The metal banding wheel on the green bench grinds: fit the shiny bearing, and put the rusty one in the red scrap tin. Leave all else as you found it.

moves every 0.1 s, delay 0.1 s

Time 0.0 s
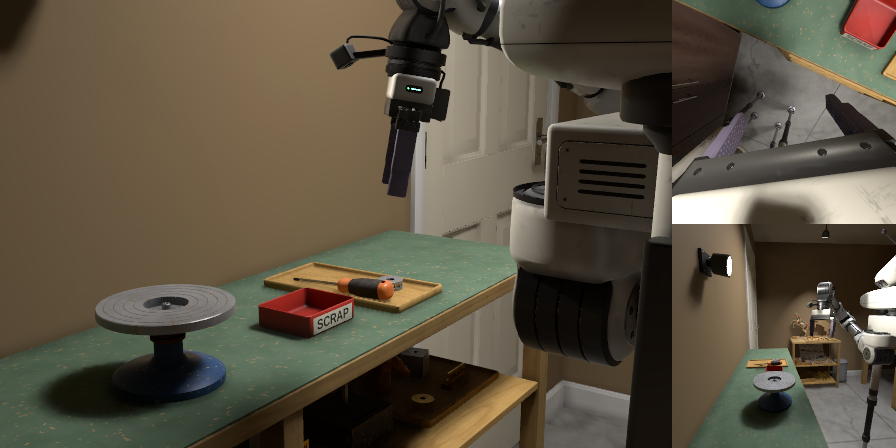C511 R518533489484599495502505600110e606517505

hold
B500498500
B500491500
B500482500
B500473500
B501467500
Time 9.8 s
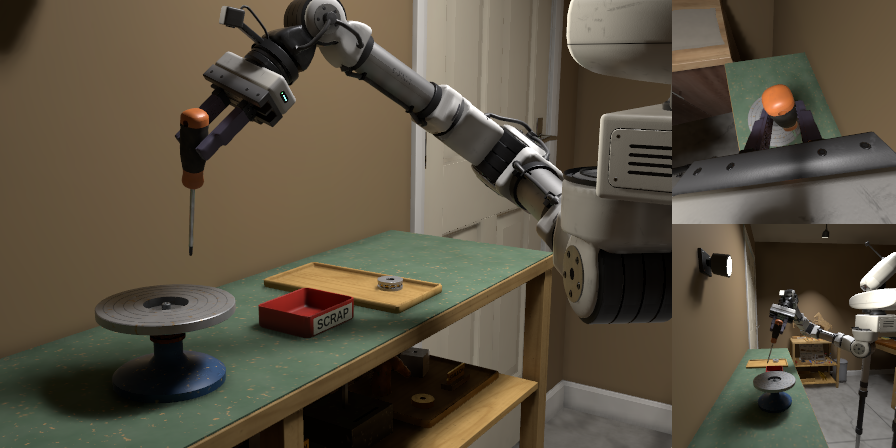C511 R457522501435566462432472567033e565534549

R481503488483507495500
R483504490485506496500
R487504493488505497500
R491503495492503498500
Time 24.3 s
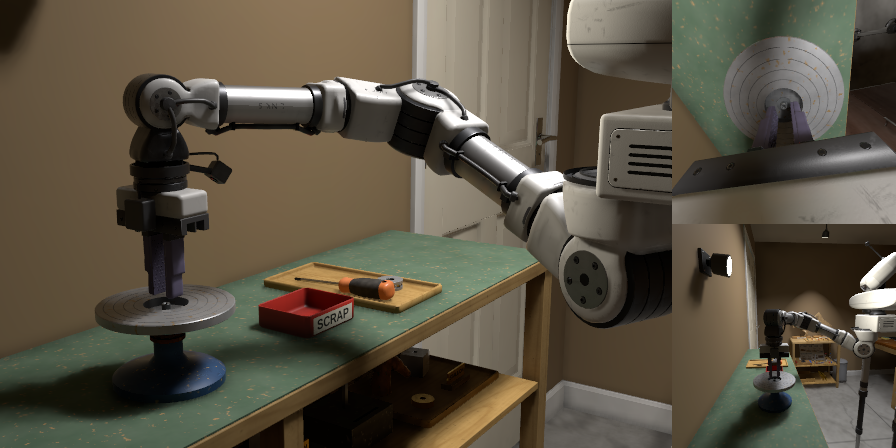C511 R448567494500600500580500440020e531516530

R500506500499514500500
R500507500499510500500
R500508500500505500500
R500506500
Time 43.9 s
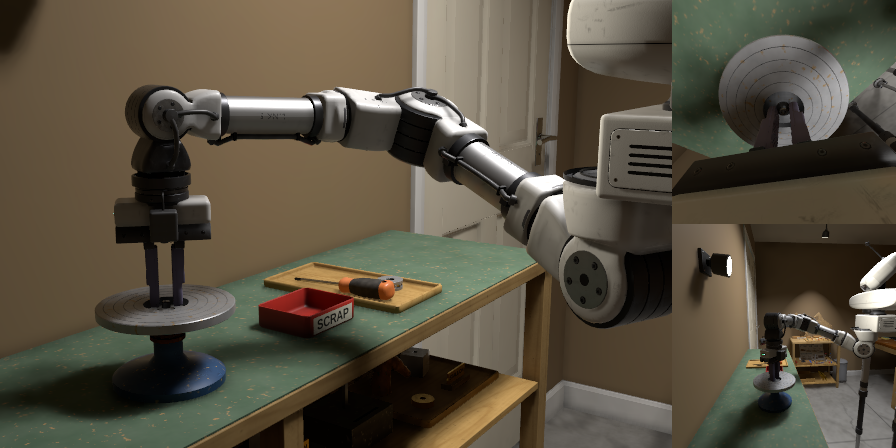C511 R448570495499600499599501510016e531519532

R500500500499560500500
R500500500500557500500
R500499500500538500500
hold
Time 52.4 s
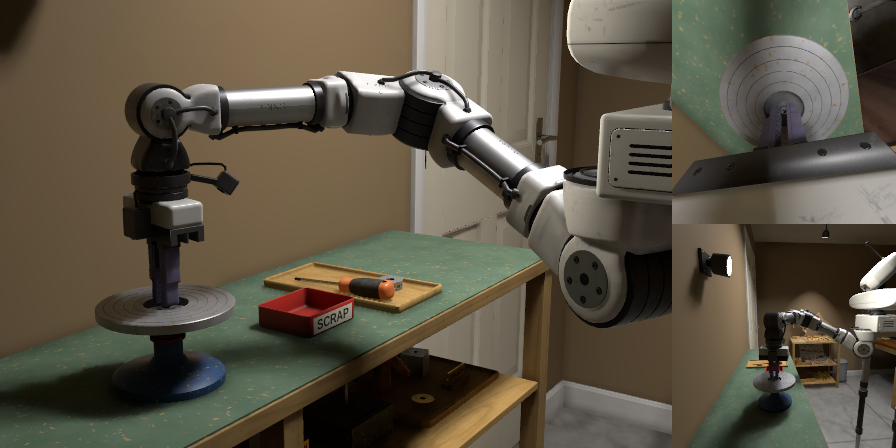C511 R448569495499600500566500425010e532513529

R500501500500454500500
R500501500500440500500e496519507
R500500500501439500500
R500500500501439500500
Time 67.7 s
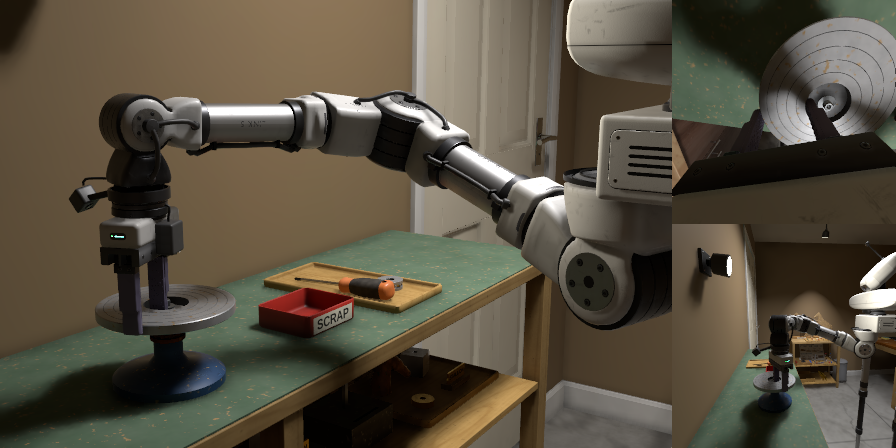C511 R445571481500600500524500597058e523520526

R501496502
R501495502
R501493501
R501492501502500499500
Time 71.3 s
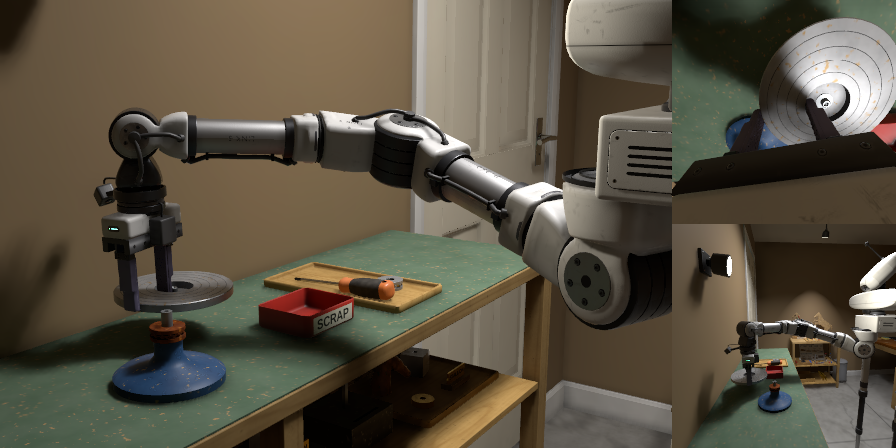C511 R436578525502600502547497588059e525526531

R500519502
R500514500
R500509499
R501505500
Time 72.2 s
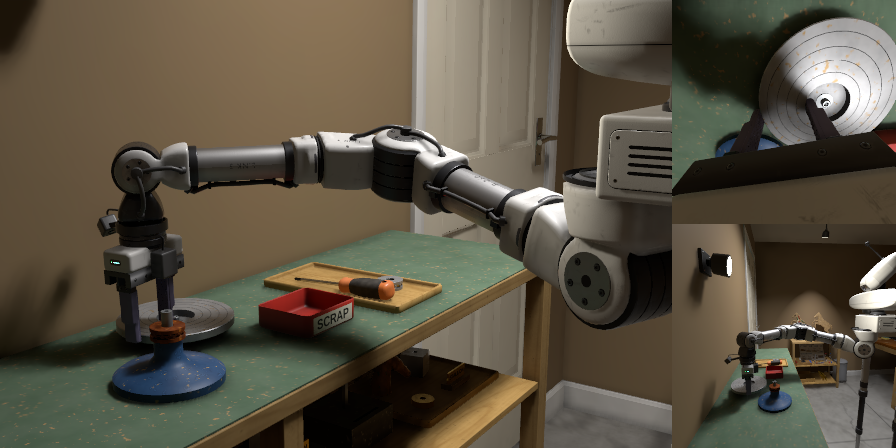C511 R436590526502600503549496587059e525532532

hold
R500502500
hold
hold
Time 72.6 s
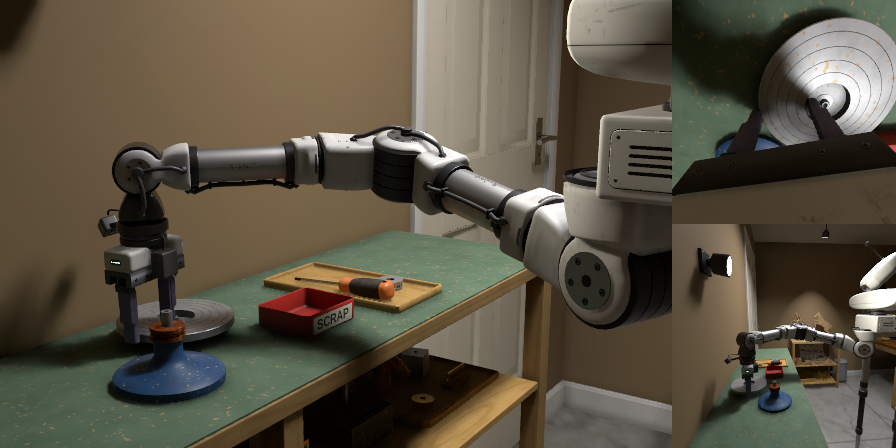C511 R436590526502600502549497587065e525532533

hold
hold
R500493500
R500483500
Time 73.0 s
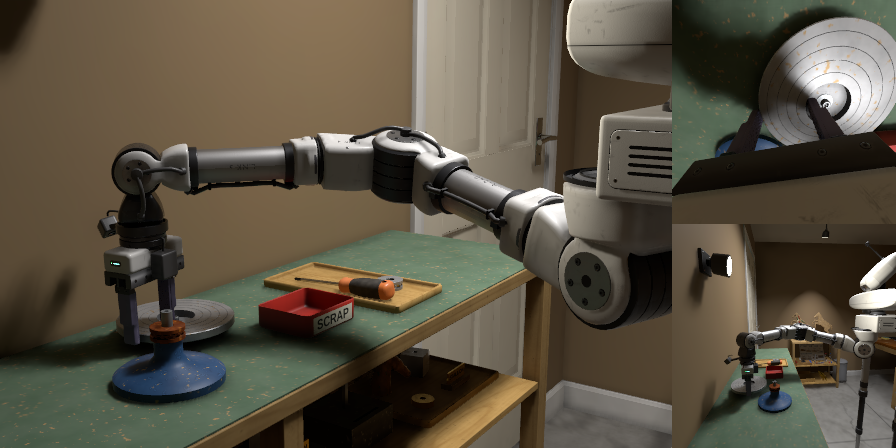C511 R436590526502600502549497587065e525532533

R499468500501499503500
R499459498501496506494
R504454492502494510500
R509457483503492513500
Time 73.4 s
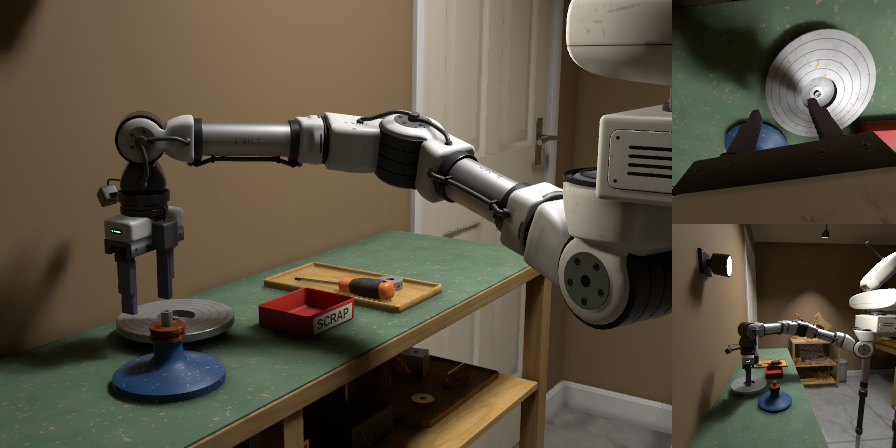C511 R436577526496600503546499589065e527527532

R517468470504491514500e534482514
R523480461504491513500e531498517
R526489456503492512500e528504516
R526492456503493511500e525500512
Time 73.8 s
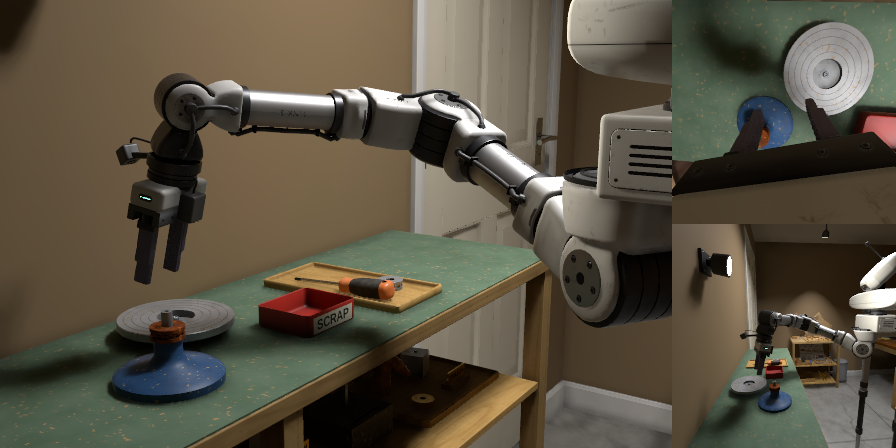C511 R443566513477597508535501593059e539520537

R526492457504494511500e522493507
R524493461504494510500e517493504
R518495470502495507500e508503504
R511497481501497504500e500513505
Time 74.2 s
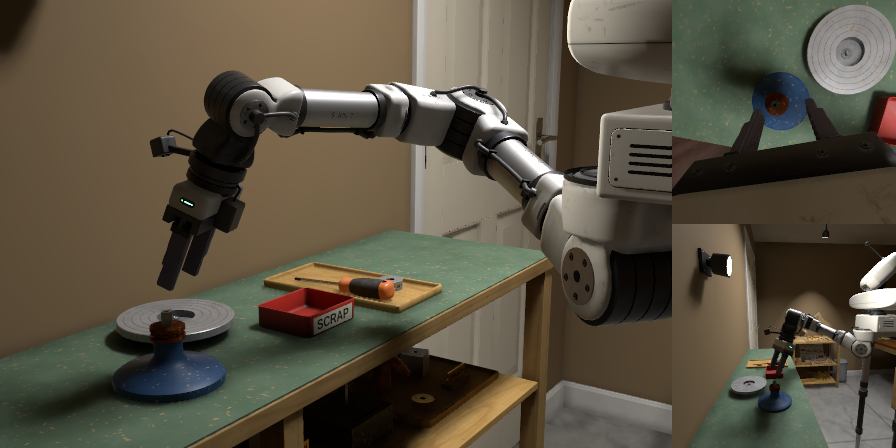C511 R453563497462592511527500596059e548519541

R505499491e497513504
R502500496500499501500
R500500499
R500500500500500500500
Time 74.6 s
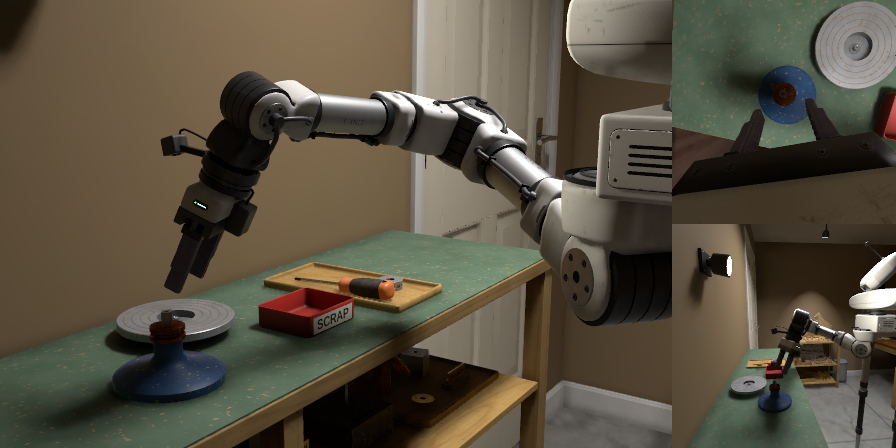C511 R455562493459591510525500597059e548523542

hold
hold
hold
R497506501
R494514502
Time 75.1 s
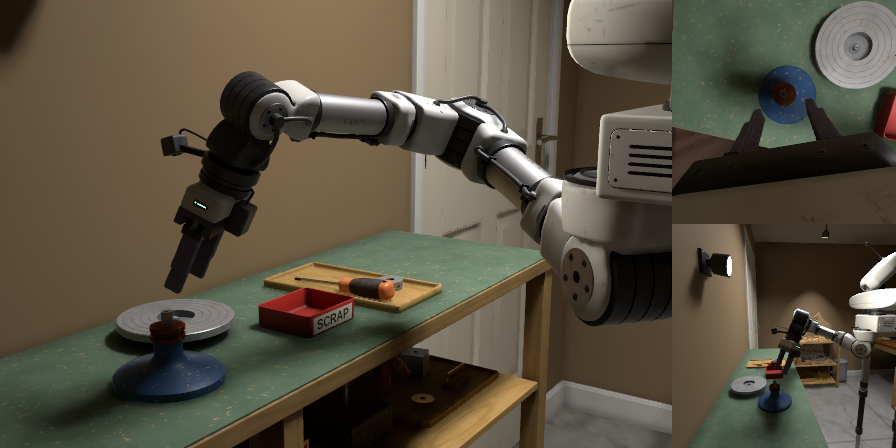C511 R455562493460591510525500597059e548523542

R491522503
R490526503
R491525503500499500500
R491522502
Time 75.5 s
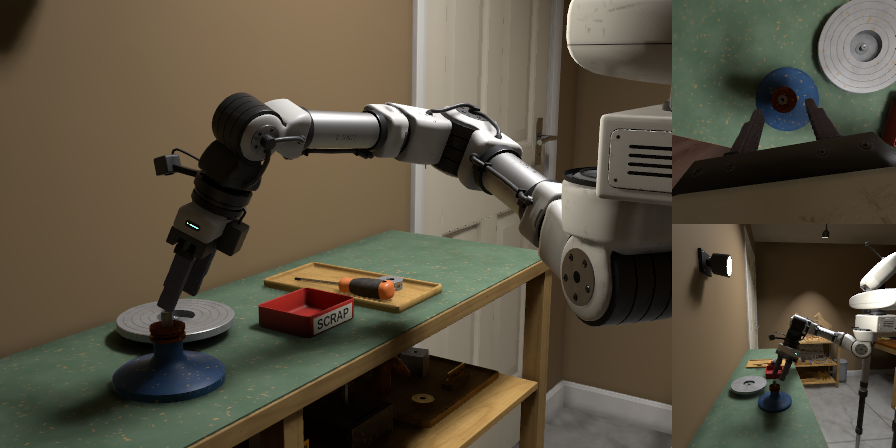C511 R451570494460591510525500597059e546526542

R493518502
R494515501
R496509501
hold
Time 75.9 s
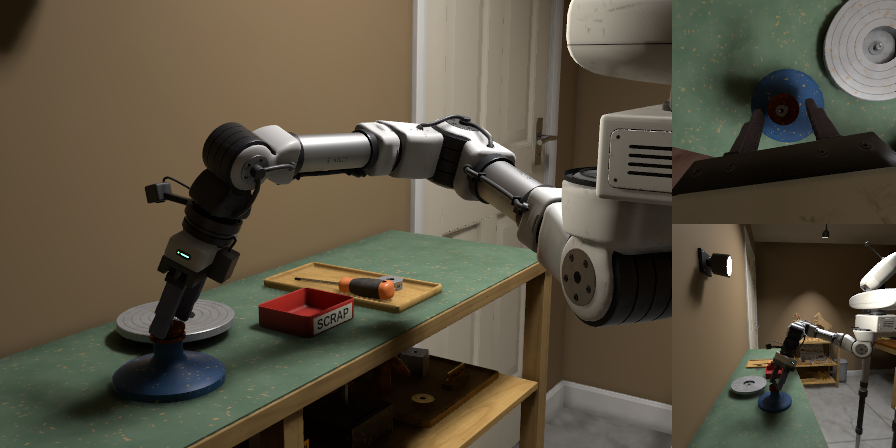C511 R448577495460591510524500597059e544530543

hold
R501500500500500500477
hold
hold
hold
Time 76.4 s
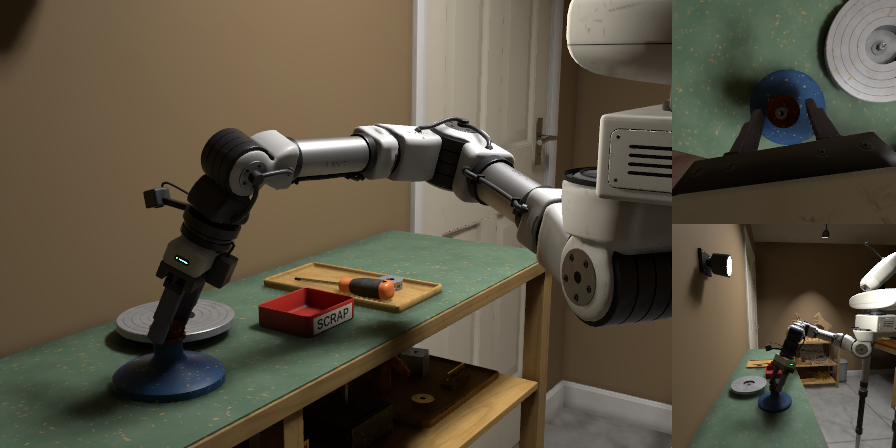C511 R448578495460591510524500597055e544530543

hold
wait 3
R500493501
R500487501
R500481501
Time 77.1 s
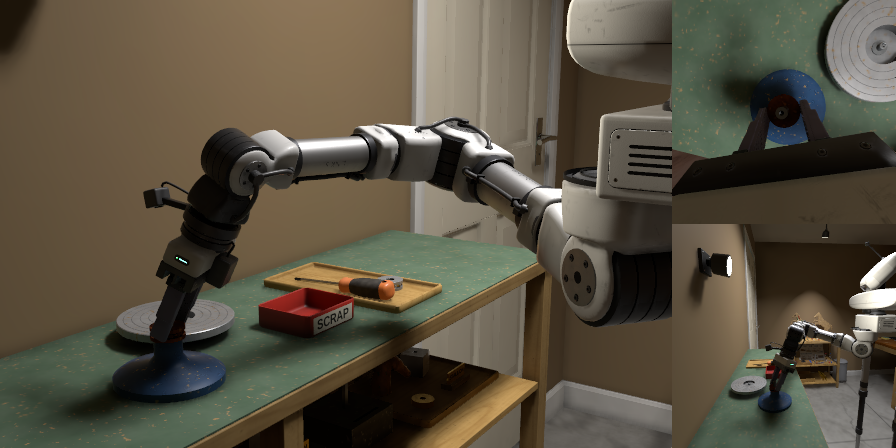C511 R448578495460591510524500597043e544530543

R500479501
R500475501
R502474504501501501500
R511476516501505500500
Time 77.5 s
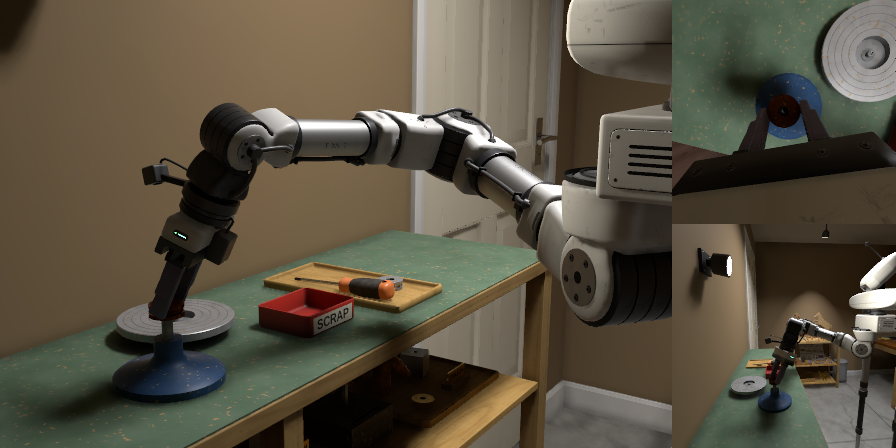C511 R448570495460591510524500597043e544526542

R521482529500508500500
R529491539499511499500
R533498544500512499500
R534504545500512499500
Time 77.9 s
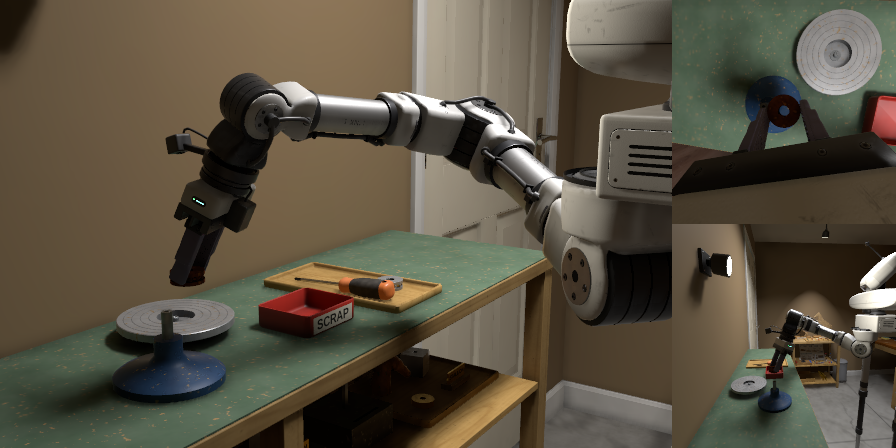C511 R455562505461591514534500594043e554523544

R534507545500512500500
R533511545500513500500e541511508
R533513544500513500500
R532514544500513500500
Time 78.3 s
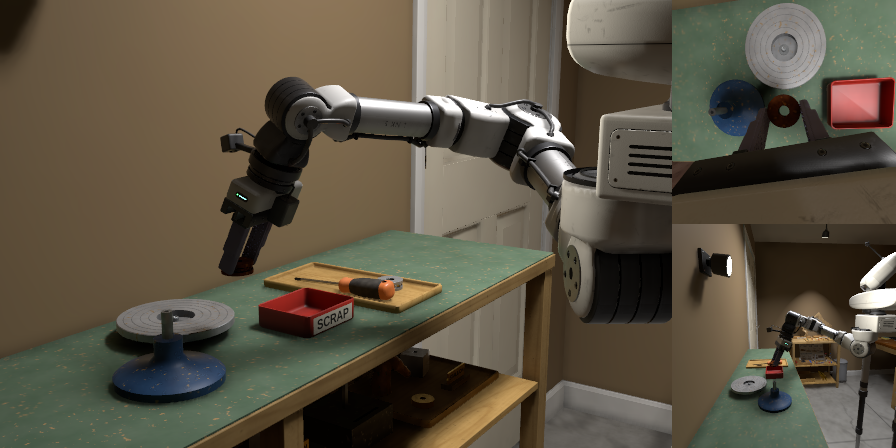C511 R469565523464591520549500587043e572525548

R532515544501512500500
R531514542501512500500
R528513538501511500500
R521510529500508500500
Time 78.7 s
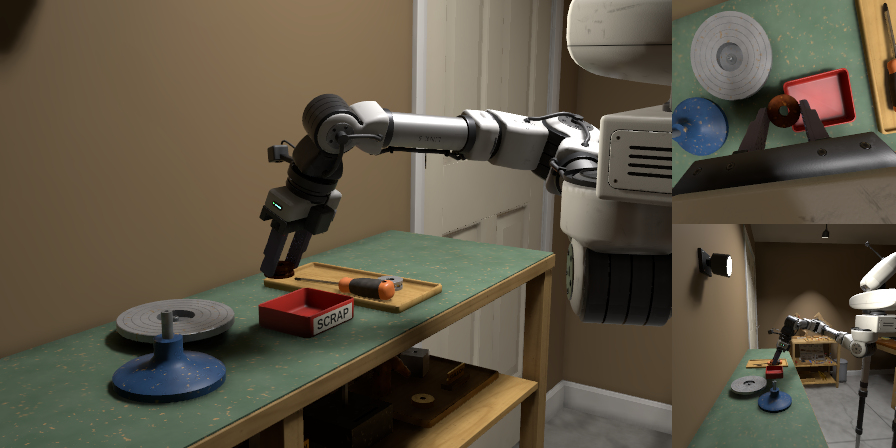C511 R482571540468591526563500577043e587530549

R514507519500506500500
R507503509
hold
R500499500
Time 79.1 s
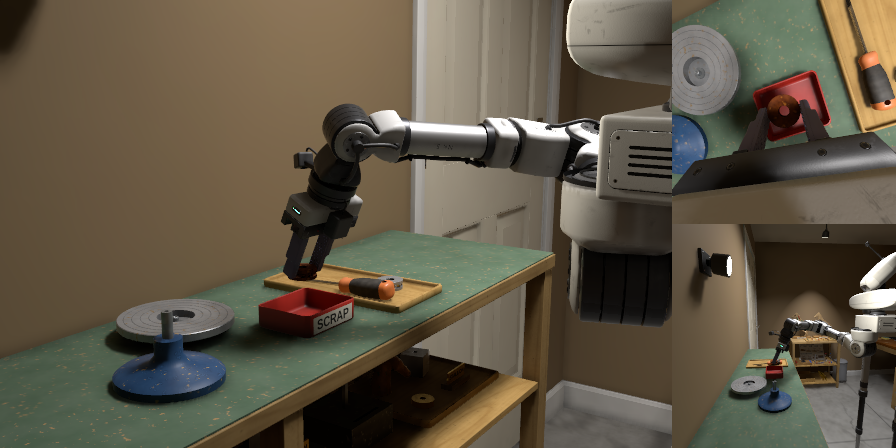C511 R489574549470591529570500571043e595532548

hold
hold
R502507501
R503516503
R503527504
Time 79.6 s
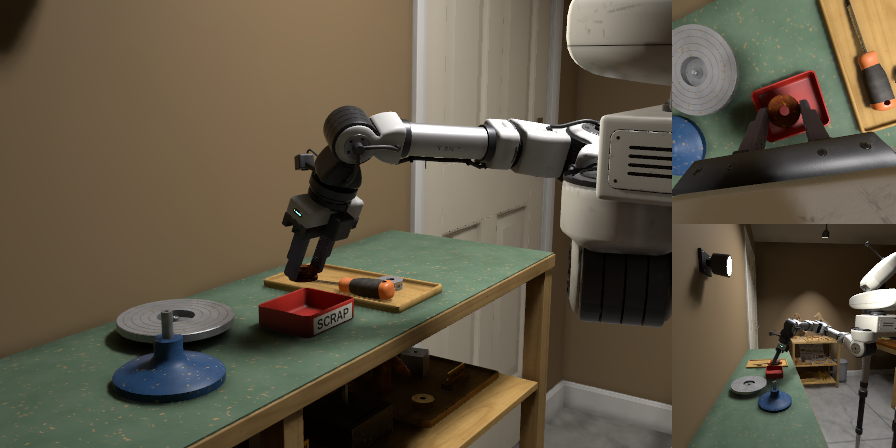C511 R490576549470591530570500571043e595532548

R503532503
R502531501
R501525500
R500518500
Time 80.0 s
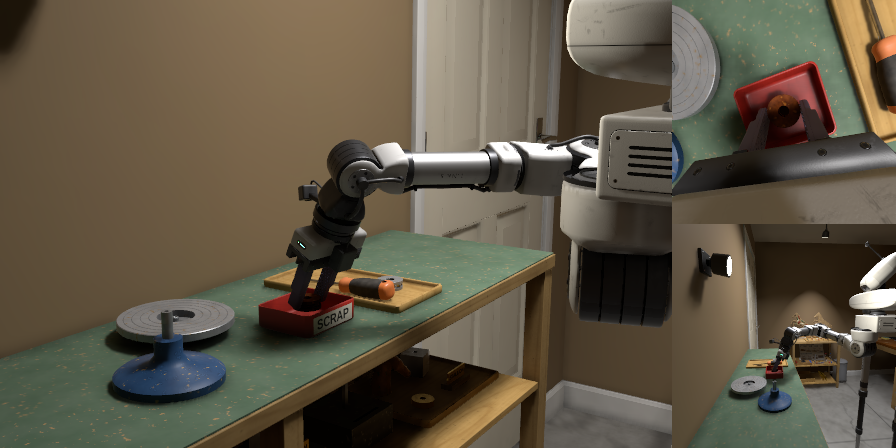C511 R490588550470591529570500571043e597538549

R500512500
R500506500
hold
hold
R500502500499499500511
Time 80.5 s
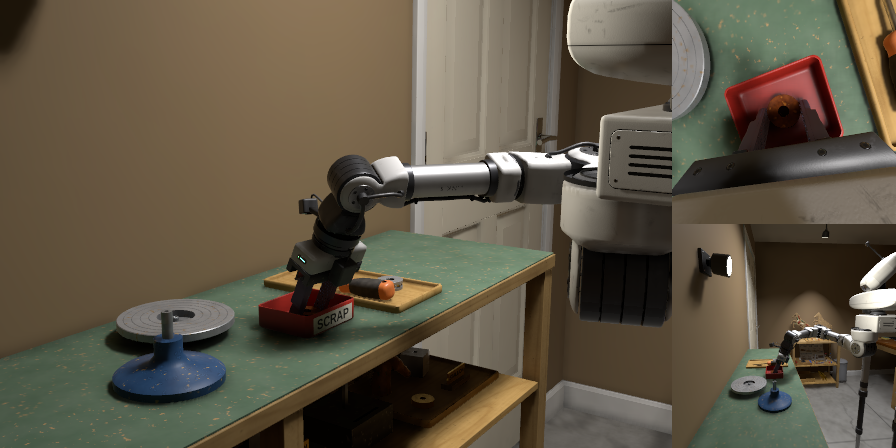C511 R490592550470591530570500571043e597541549

hold
hold
hold
hold
hold
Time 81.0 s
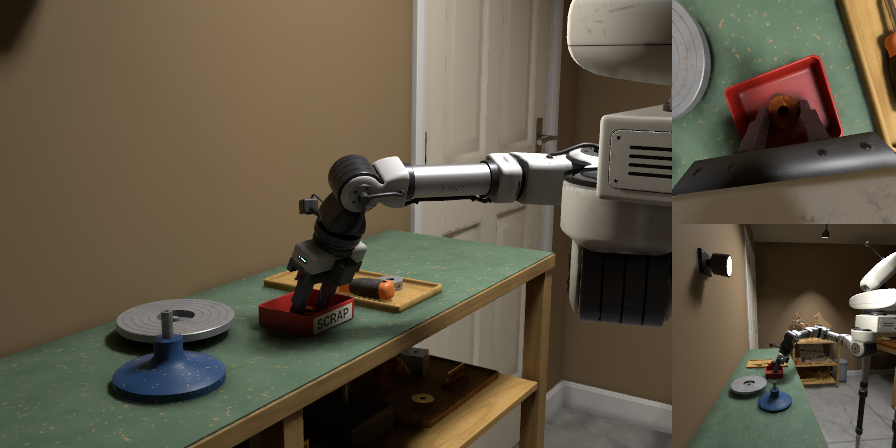C511 R490592550470591529570500572043e597541549

hold
hold
hold
hold
R500492500
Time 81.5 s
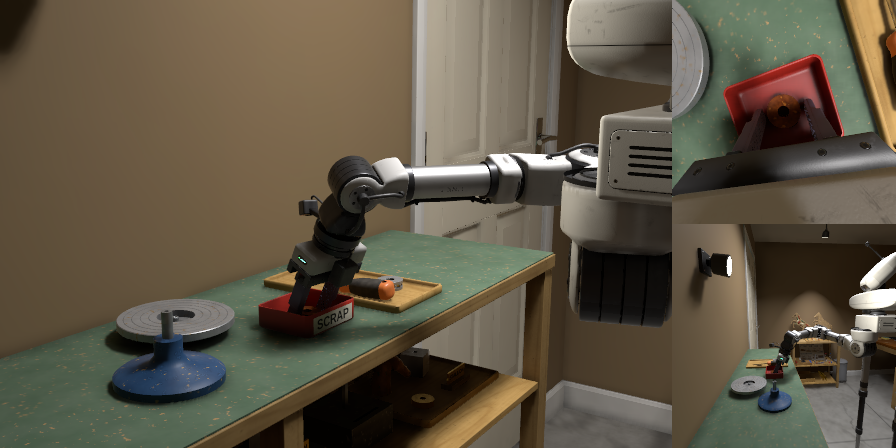C511 R490592550470591529570500572054e597541549

R500483500
R501469501500501500500
R503461503500502500504
R509461509500507499500
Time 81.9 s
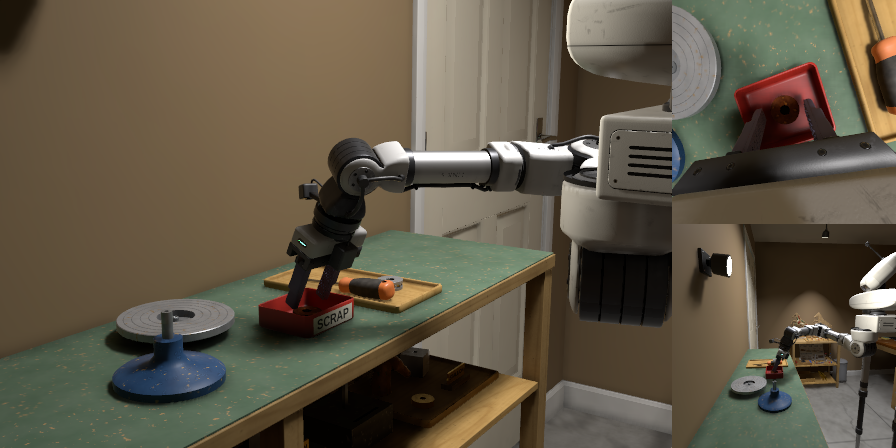C511 R490586550470591529570500572054e597538549

R516469517499513499500
R521482523498518499500
R523493525498519499500
R524500525499519498500
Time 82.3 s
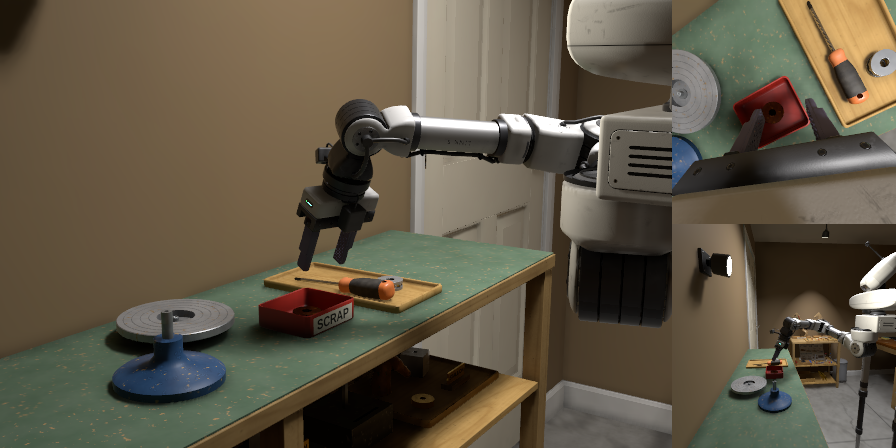C511 R497573557477592532582501557058e600531547

R524502524499519499500
R523502524500519499500e509501498
R523502525500519499500e509500498
R523503525501519499500
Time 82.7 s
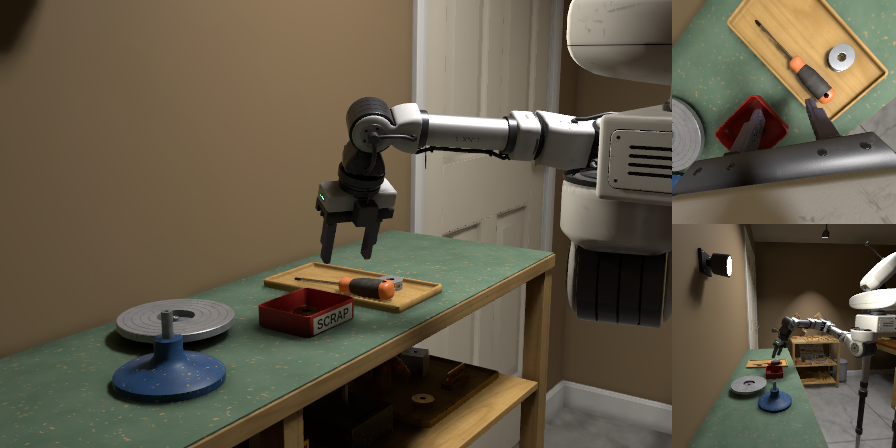C511 R507574567487592536594500534058e604529545

R524502525502519500500
R523502524502519500500
R523501524502519500500
R521502523502517500500
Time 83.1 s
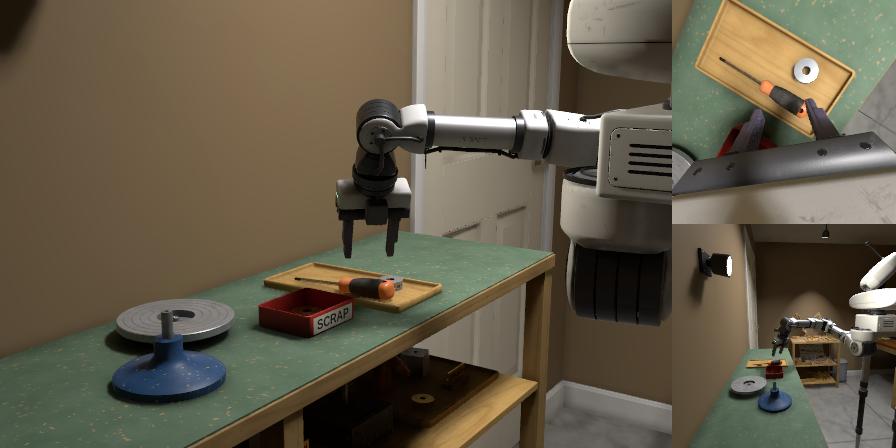C511 R515574575496592539599499511058e607528544

R520501521502516500500
R516501516502512500500
R510501510502508500500
R505500505
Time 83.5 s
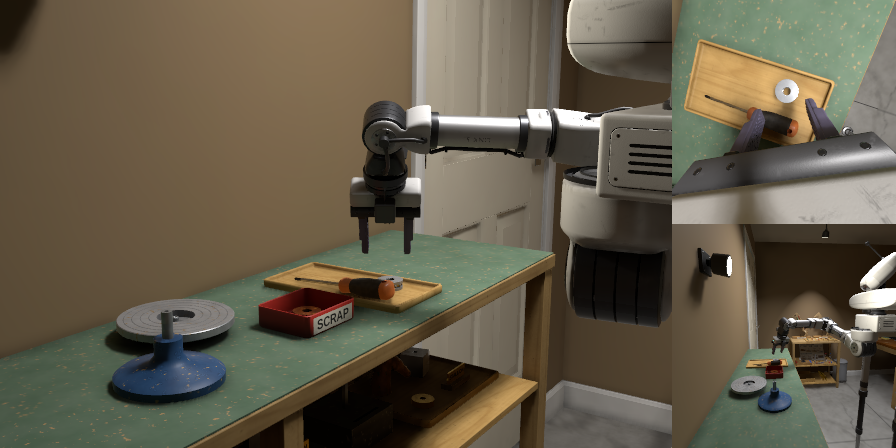C511 R524575584506591542599500488058e609527543

hold
hold
hold
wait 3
R500507503500501500500
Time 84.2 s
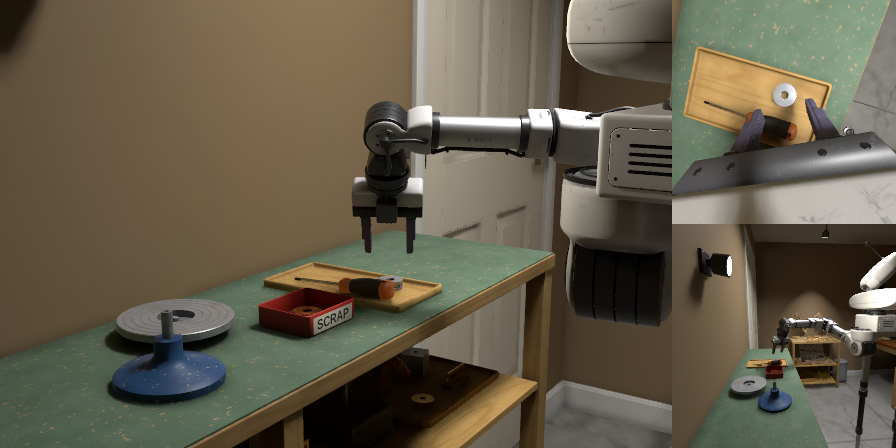C511 R525575585506590543599500486058e609527543

R500515505
R501523508500500501500
R501526510
R502525510
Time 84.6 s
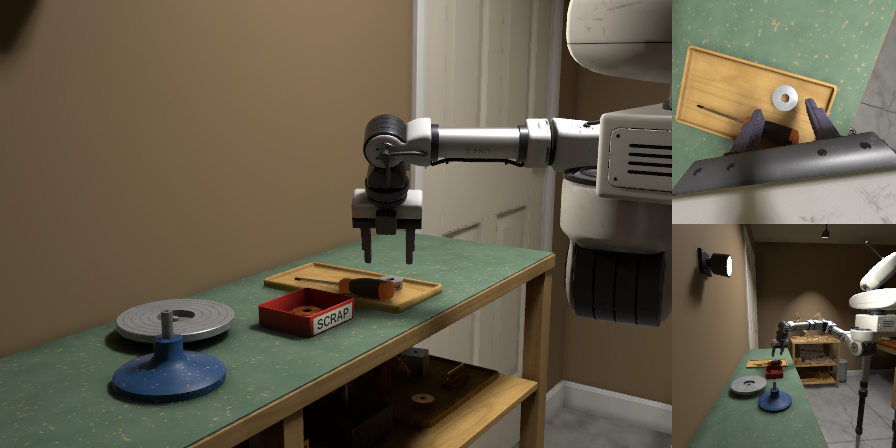C511 R525581587506590542599500486058e609530543

R501523509
R501519507
R500515506
R500509504
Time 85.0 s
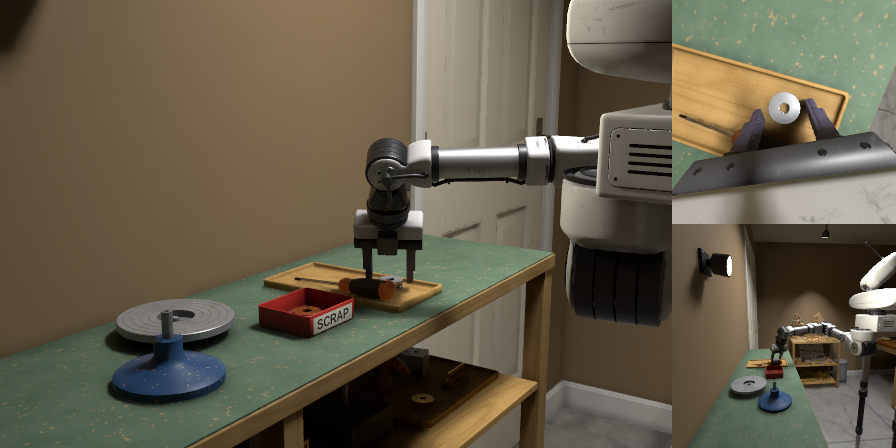C511 R525590590506590543599500486058e610535544

hold
hold
R500499500500500500477
hold
hold
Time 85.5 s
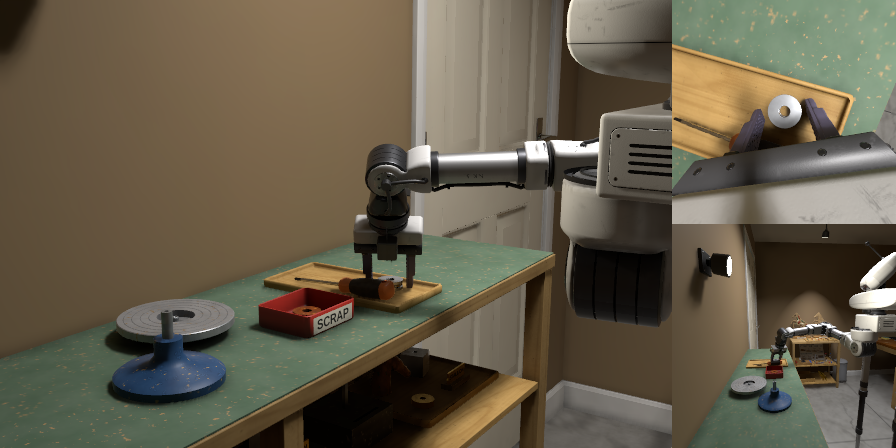C511 R525592591506590543599500486058e610536545

hold
hold
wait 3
R500492499499498500500
R499483498498495500500
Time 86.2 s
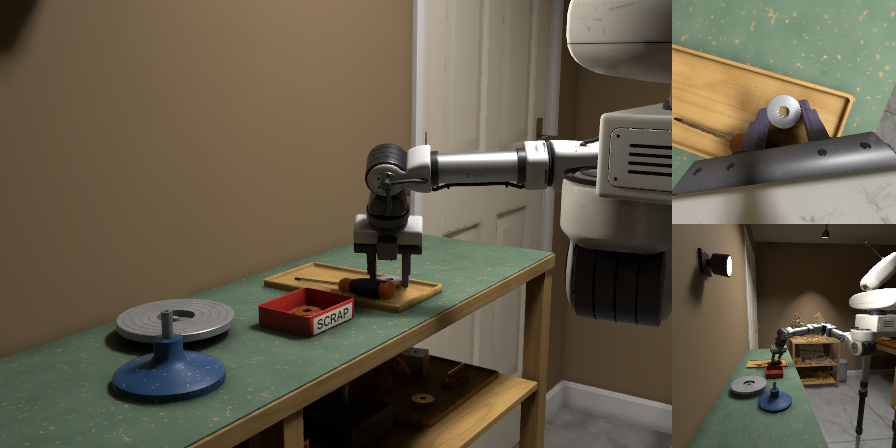C511 R525592591506590543599500486044e610536545

R498468497498491499500
R496459494497488499500
R491456487497484499500
R485460479497482499500
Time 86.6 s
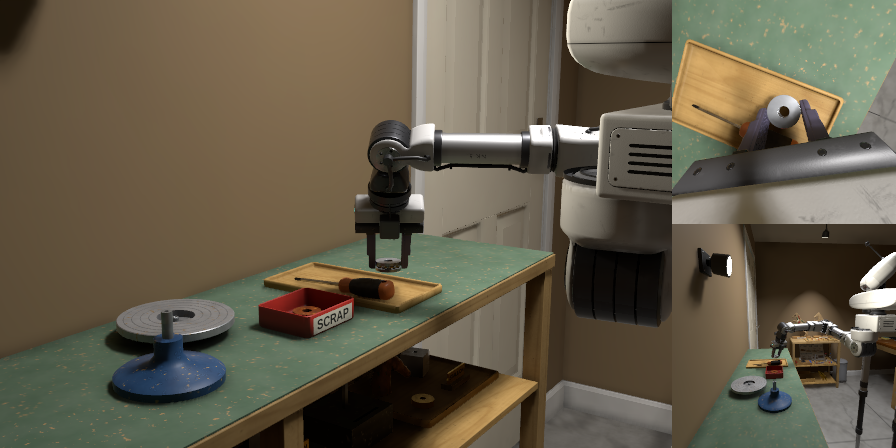C511 R525583590503591541600499495044e610531543

R476471469497481499500
R470482461497482499500
R466491457497482499500
R466494456498483500500e479502507
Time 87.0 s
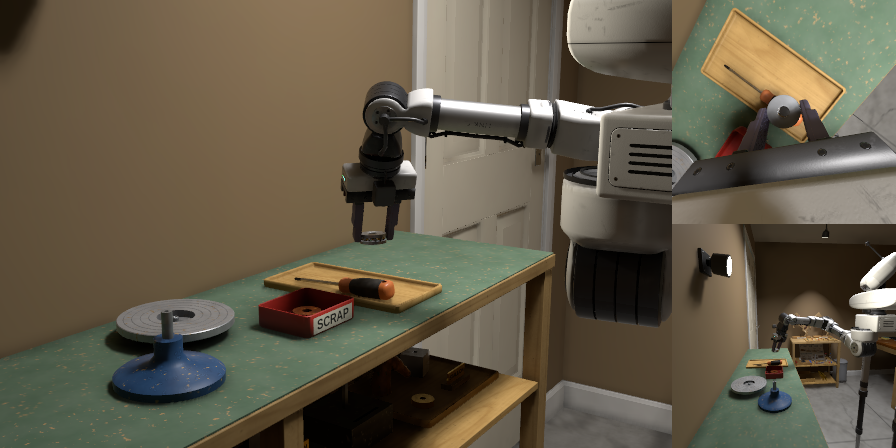C511 R516568579493593535598499522044e608526543

R465496455498483500500e478502507
R465497454498483501500
R464495455499482501500
R465495455499482501500
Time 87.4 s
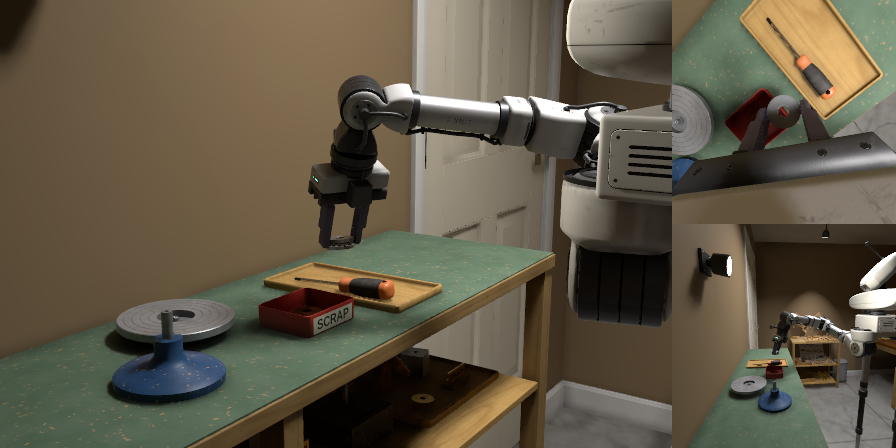C511 R501567561486594530590499545044e599526545

R465496455499483501500
R465496455499483501500
R465495454500482501500
R465495455500482502500
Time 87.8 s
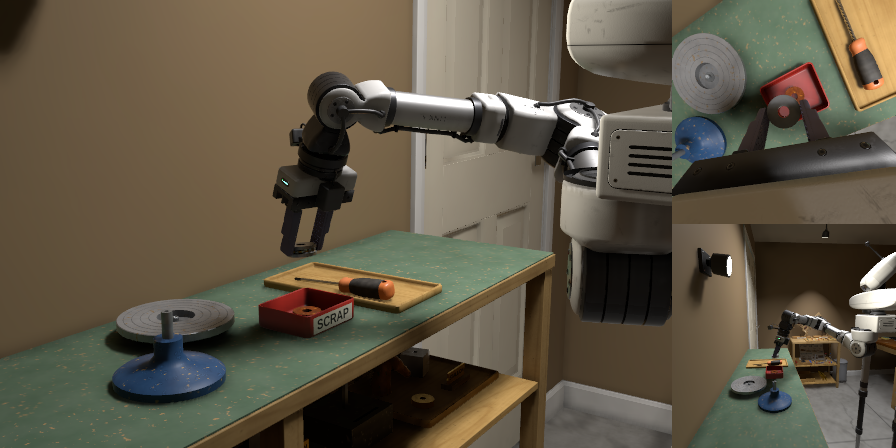C511 R487565543478594525576501565044e587524547

R465495455501483503500
R465496456501483503500
R465495455501483502500
R465495455501483502500e459500495
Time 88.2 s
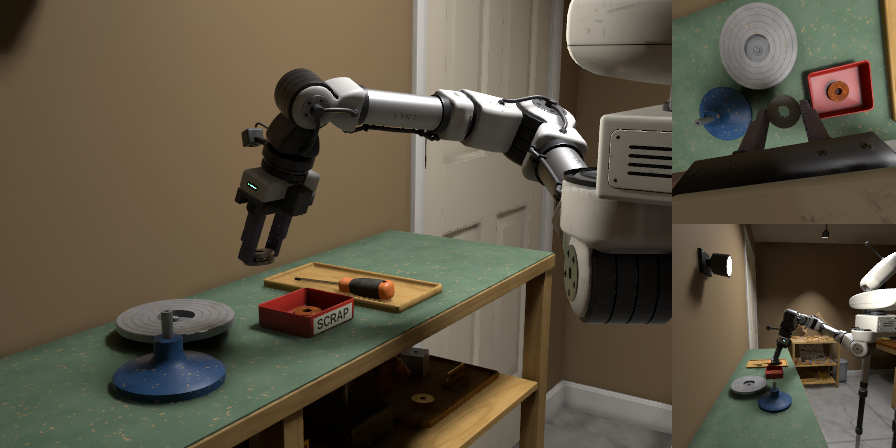C511 R472563525470593520558502582044e573523547

R465495455502483503500e459500493
R465496456502483504500e461501492
R469499461502486503500e465501491
R475504467502489503500e471503492
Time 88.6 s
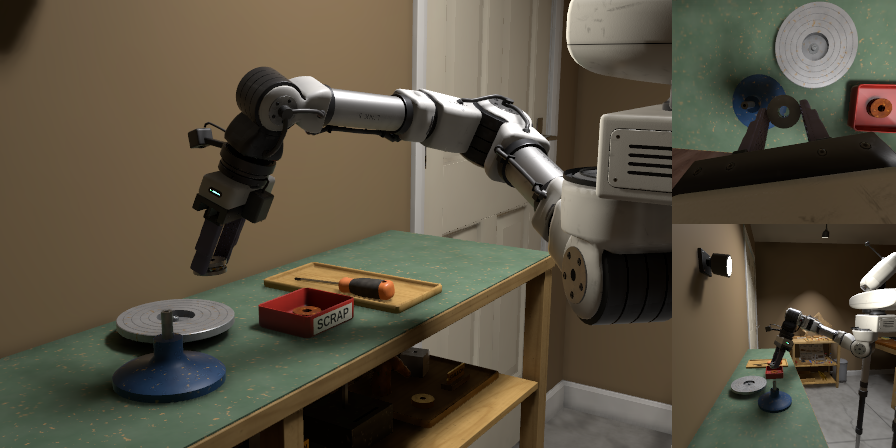C511 R458561507463592514537501593044e556523545

R482509476501493502500e479504494
R488513484500495501500
R492514490
R494514493
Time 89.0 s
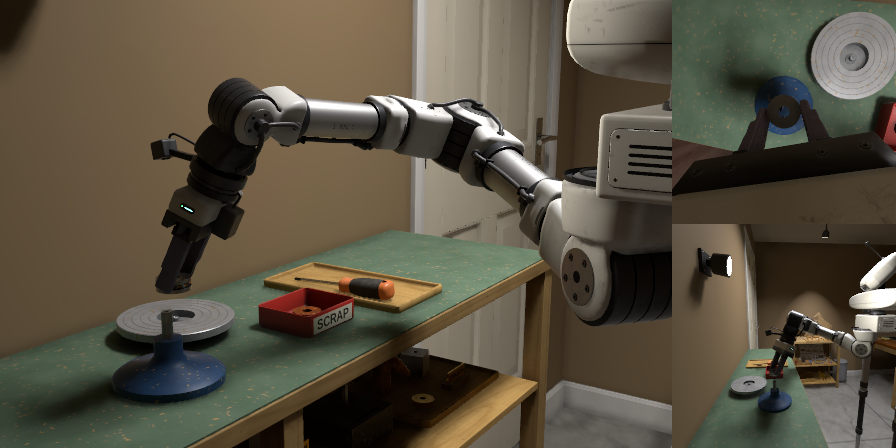C511 R450564497459591511526500597044e547524542

R497509496
hold
hold
hold
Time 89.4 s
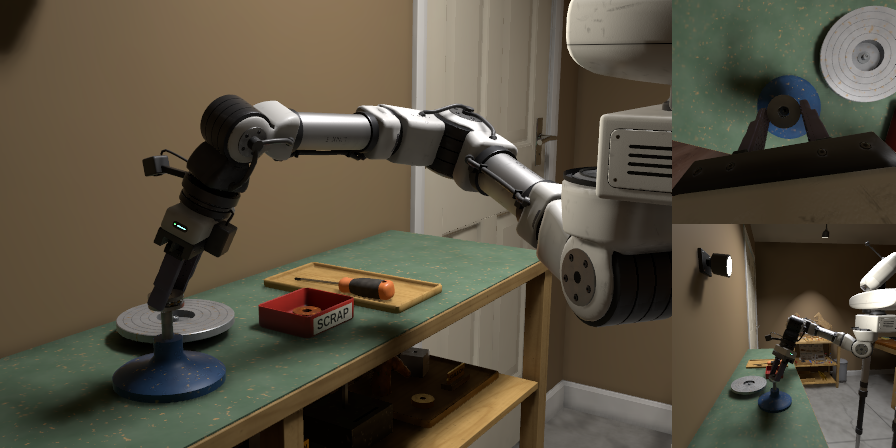C511 R448568495459591510525500597044e545526542

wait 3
R500501500
R500503499
R500505499
R500505499
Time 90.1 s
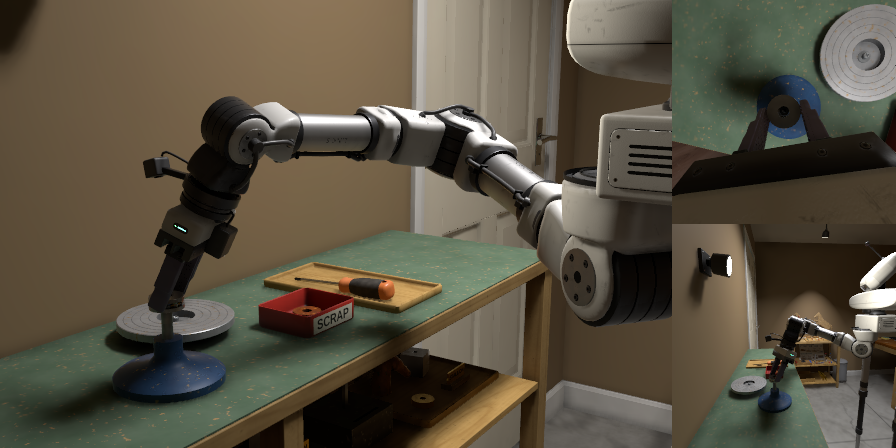C511 R448569495459591510525500597044e545526542

R500505499
R500505499
R500505500
R500505500
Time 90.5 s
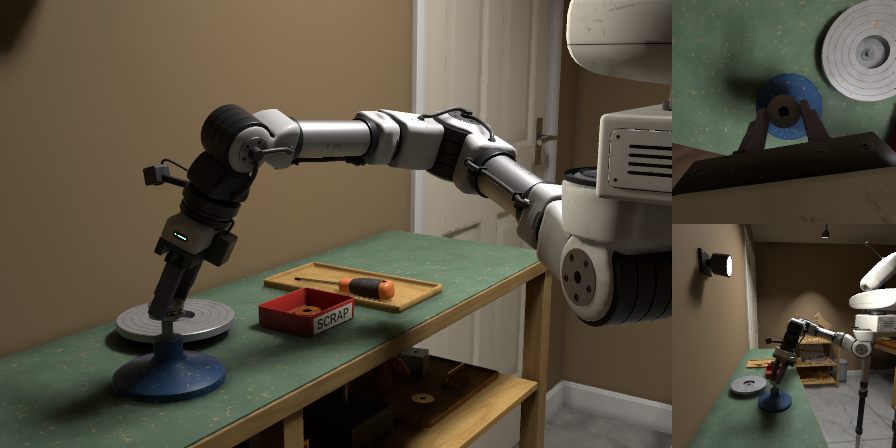C511 R448572495459591510525500597044e544527542

R500505500
R500506500
R500506500
R500506500
